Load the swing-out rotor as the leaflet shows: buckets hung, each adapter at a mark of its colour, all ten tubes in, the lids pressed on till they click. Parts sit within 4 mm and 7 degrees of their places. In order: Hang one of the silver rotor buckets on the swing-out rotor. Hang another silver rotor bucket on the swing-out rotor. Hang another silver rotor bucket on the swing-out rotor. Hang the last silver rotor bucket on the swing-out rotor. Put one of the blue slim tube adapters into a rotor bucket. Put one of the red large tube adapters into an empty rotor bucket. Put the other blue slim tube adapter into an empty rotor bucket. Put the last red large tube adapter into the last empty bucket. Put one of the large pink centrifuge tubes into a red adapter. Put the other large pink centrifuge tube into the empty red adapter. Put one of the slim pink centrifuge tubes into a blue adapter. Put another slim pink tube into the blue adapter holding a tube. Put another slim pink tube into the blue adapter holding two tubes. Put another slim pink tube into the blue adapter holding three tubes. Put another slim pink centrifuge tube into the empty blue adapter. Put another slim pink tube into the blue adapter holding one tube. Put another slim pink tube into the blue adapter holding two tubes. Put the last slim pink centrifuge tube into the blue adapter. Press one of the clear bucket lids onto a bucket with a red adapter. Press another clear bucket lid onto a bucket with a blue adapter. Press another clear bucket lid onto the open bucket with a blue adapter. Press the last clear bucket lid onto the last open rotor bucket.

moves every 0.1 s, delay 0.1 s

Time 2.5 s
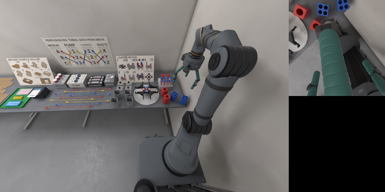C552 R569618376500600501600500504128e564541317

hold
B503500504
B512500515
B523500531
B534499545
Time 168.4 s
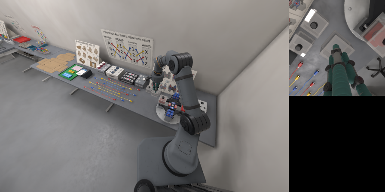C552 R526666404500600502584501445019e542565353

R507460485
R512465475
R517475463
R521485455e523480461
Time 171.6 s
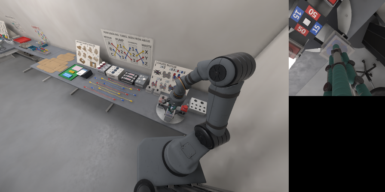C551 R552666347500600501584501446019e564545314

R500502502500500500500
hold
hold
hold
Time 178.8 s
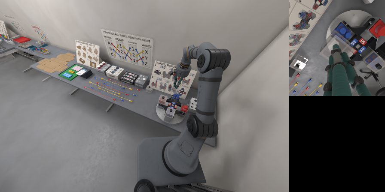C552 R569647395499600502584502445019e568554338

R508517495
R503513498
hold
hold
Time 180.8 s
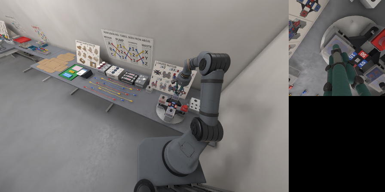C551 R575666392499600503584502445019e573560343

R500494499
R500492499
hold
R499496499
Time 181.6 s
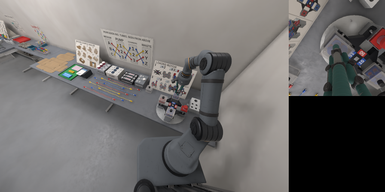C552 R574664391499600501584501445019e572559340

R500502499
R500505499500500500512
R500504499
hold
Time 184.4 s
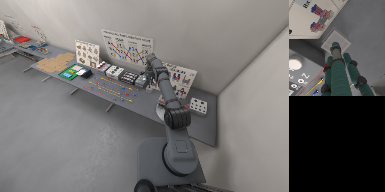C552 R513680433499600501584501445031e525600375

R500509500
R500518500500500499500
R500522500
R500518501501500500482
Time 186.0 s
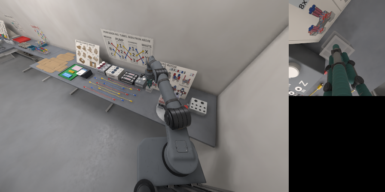C552 R513683433500600501584501445019e525600375

R506455493
R512458487e514463489
R521462479
R529469470
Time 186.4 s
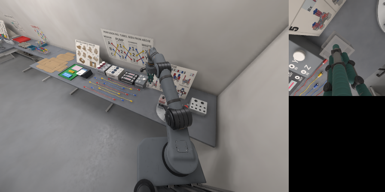C552 R517665429501600502584501445019e531583369

R534477463
R537484460
R538488460
R538490460
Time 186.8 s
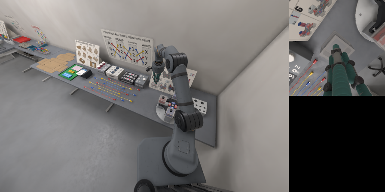C552 R529656416500600502584501445019e541568359

R538490460
R538489460
R538489460
R538489460
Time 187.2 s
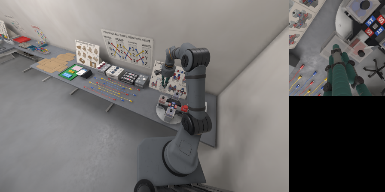C552 R546652399500600502584501445019e554556344

R538489460
R538489460
R538490460
R538490461
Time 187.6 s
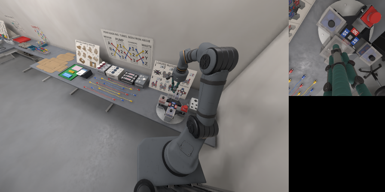C552 R562647382500600502584501445019e565547328

R538490461e522492463
R537493462
R532504467
R524516475
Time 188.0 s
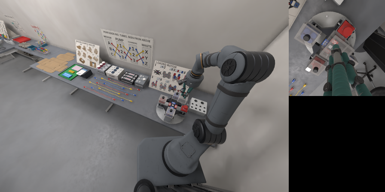C552 R578643365501600502584501445019e574543311

R514523487
R506522495
R501513499
hold
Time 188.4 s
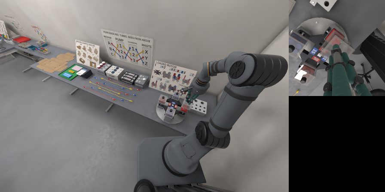C552 R585651358501600501583500445019e578543310

hold
R500499500
hold
R502503501500500501500
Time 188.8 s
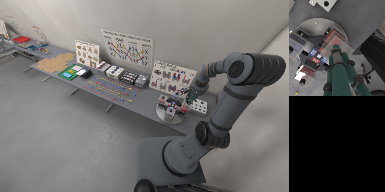C552 R585652358501600501583500445019e578544310

R503507501501500502500
R502516501501500502500
R500523500
R500523500
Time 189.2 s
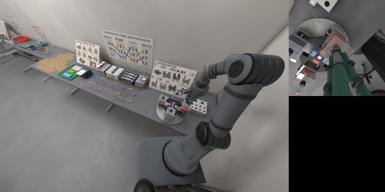C552 R586657358499600502583502445019e580546314

R500520500500500500500
R500516500
R500514500
R499514500
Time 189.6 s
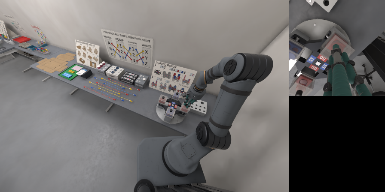C552 R586665358499600501583502445019e580548318

R500514500
R500515501
hold
hold
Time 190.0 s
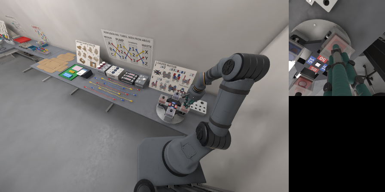C551 R586666359499600502583502445019e581548321

hold
R501503501
R501494501
R501493500
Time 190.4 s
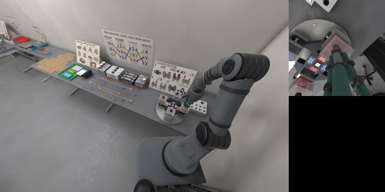C551 R586666358499600502583502445019e581548319

hold
R499496499
hold
R500498501
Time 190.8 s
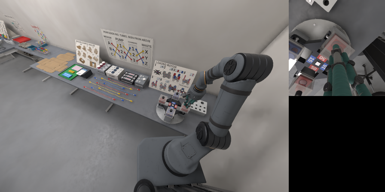C552 R586664358498600502583502445019e580547318

hold
hold
R500502500
R500505500500500500512
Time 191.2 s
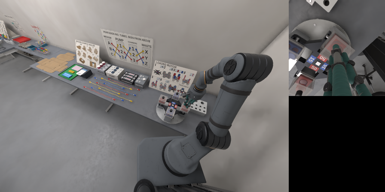C552 R586664358498600502583502445019e580547318

R500504500
hold
hold
R499500499
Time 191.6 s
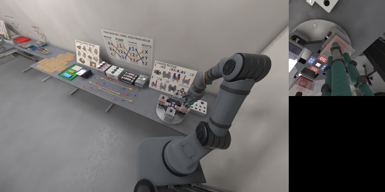C552 R586666358499600502583502445031e581548319

R500490499
R500478499
R498467494
R494463486500500500529
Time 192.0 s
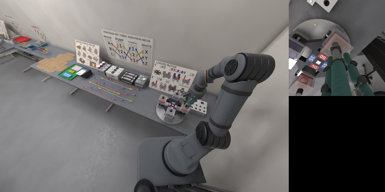C552 R586661358498600502583502445031e580546315

R488468472
R483476459
R481482453
R481485454e499495449
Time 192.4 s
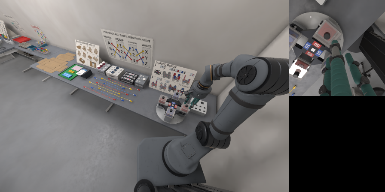C552 R581647347499600503583503445045e576540297

R485488463e504498459
R490492474e505499473
R494497487
R498500496
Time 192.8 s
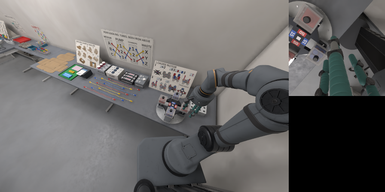C552 R575642332499600503583503445060e576539279

hold
hold
hold
hold
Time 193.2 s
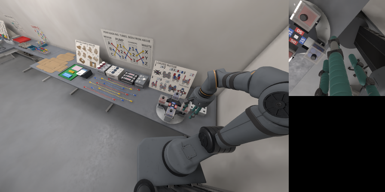C552 R574642330498600502583502445060e577539278

hold
hold
hold
hold
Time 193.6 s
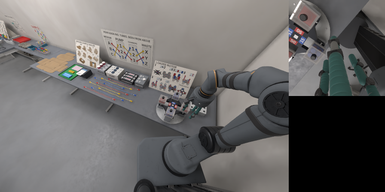C552 R574642330498600502583503445060e577539278

hold
hold
hold
hold
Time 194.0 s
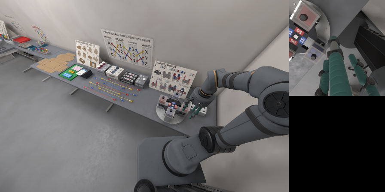C552 R574642330498600502583503445060e577539278

done
